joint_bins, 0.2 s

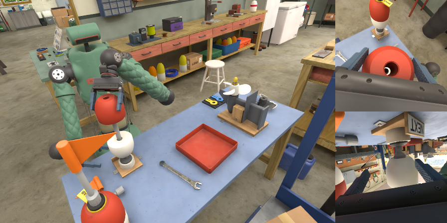R joints 32 5 -3 103 -113 79 135, 862 -73 112, 41 88 -23, -91 40 -9, 110. L joints 75 18 -37 96 -128 97 21, 895 16 389, 60 -38 -71, -54 -84 0, 104. Torso joints 454. Base. Camera 1565 40 776, -77 27 -57, 39 92 -9

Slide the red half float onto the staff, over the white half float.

128 128 128 128 128 128 128 255 126 129 126 129 127 126 128 229 128 128 128 128
